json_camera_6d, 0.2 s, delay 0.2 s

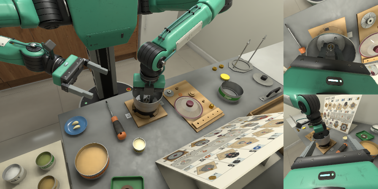R -149 -41 524, 92 38 8, -23 71 -67, 110. L 19 22 639, -6 67 74, 100 5 4, 27. Base. Camera 550, 6 -67 -74
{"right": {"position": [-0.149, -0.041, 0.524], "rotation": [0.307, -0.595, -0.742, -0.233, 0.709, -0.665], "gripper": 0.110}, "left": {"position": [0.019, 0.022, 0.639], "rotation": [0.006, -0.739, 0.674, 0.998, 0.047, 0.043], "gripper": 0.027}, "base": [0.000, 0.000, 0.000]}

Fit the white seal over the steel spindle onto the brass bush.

{"right": {"position": [-0.149, -0.041, 0.524], "rotation": [0.308, -0.595, -0.743, -0.233, 0.709, -0.665], "gripper": 0.110}, "left": {"position": [0.019, 0.027, 0.646], "rotation": [-0.295, -0.716, 0.633, 0.954, -0.178, 0.243], "gripper": 0.017}, "base": [0.000, 0.000, 0.000]}
